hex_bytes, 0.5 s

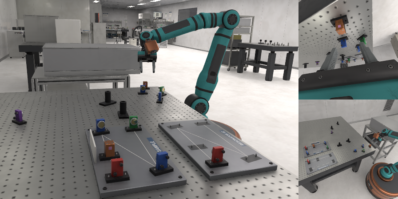R -2 246 1538, 6 73 -68, 100 0 8, 59. Base. Camera 354, 1 26 96, 100 -3 0

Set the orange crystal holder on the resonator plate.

8E77D286282980580F759800800800
